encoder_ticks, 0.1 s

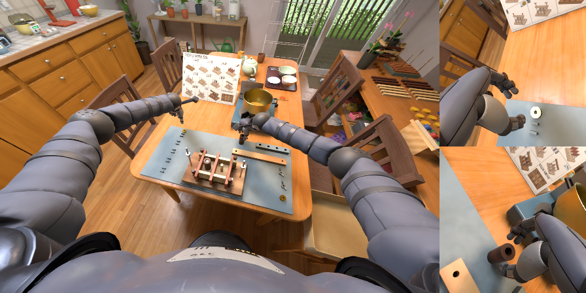R joints 62 22 -81 66 45 -45 36, 669 -79 84, 0 0 -100, 94 34 0, 42, tips 15 18 124, 24 75 126, 6 75 125, -10 41 66, -22 40 59. L joints 76 27 -100 53 52 -51 71, 732 279 117, 0 0 -100, -91 -42 0, 38, tips 15 -21 124, 23 -73 125, 6 -73 125, -10 -40 66, -22 -39 59. Torso joints 749. Base. Camera 124 6 701, 59 5 -81, 8 -100 0
2750,2294,1124,2799,2563,1535,2458,42,15,18,124,24,75,126,6,75,125,-10,41,66,-22,40,59,2908,2360,915,2647,2640,1471,2851,38,15,-21,124,23,-73,125,6,-73,125,-10,-40,66,-22,-39,59,749,0,0,2048

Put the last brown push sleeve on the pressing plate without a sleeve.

2736,2283,1123,2774,2556,1554,2454,35,15,22,124,24,69,126,6,70,125,-10,41,66,-22,40,59,2908,2361,915,2648,2640,1471,2851,38,15,-21,124,23,-73,125,6,-73,125,-10,-41,66,-21,-39,59,749,0,0,2048
